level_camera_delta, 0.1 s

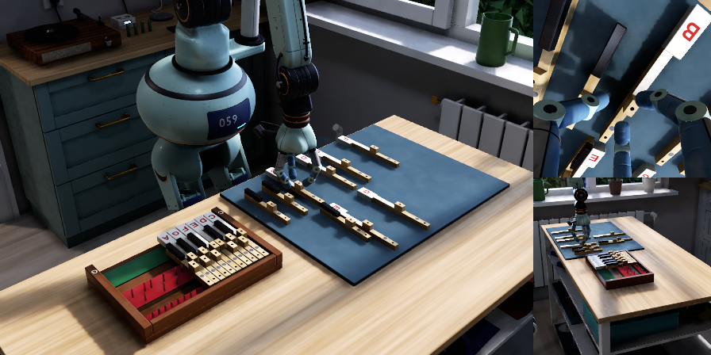R 59 784 1280, 0 100 0, 75 0 66, 33, tips 0 -24 146, 21 12 147, -21 12 146. Base. Camera 837, -1 52 85, 100 1 0

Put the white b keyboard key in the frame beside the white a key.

R500511500500500500491t500505500i495497500m504498500
